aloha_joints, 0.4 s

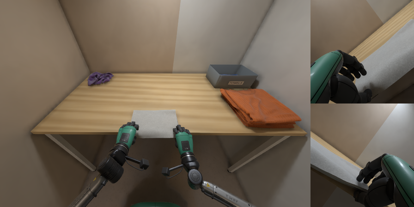R joints 7 44 -55 117 -70 -54 100, 455 -111 5, 76 6 -64, 64 5 76, 20, tips 15 32 124, 22 65 126, 4 70 125, -12 60 122, -28 62 109. L joints -9 29 -30 130 -33 -45 51, 440 104 30, 55 -5 -83, -83 11 -55, 31, tips 16 -27 123, 21 -72 125, 4 -74 125, -12 -74 122, -28 -76 109. Torso joints 245. Base. Head 0 34. Camera 142 0 504, 75 0 -66, 0 -100 0
[-0.164, 0.501, -0.521, 2.275, -0.584, -0.793, 0.882, 0.32, 0.016, -0.027, 0.123, 0.021, -0.072, 0.125, 0.004, -0.074, 0.125, -0.012, -0.074, 0.122, -0.028, -0.076, 0.109, 0.127, 0.767, -0.955, 2.037, -1.213, -0.944, 1.751, 0.21, 0.015, 0.032, 0.124, 0.022, 0.065, 0.126, 0.004, 0.070, 0.125, -0.012, 0.060, 0.122, -0.028, 0.062, 0.109, 0.245, 0.000, 0.000, 0.000, 0.001, 0.602]

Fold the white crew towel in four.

[0.125, 0.722, -0.510, 2.336, 0.002, -0.883, 0.661, 0.39, 0.015, -0.020, 0.124, 0.021, -0.073, 0.125, 0.004, -0.073, 0.125, -0.012, -0.073, 0.122, -0.028, -0.075, 0.109, 0.118, 0.780, -0.952, 2.067, -1.203, -0.952, 1.735, 0.00, 0.015, 0.039, 0.125, 0.021, 0.055, 0.126, 0.004, 0.070, 0.125, -0.013, 0.050, 0.122, -0.028, 0.053, 0.109, 0.244, 0.000, 0.000, 0.000, 0.002, 0.602]
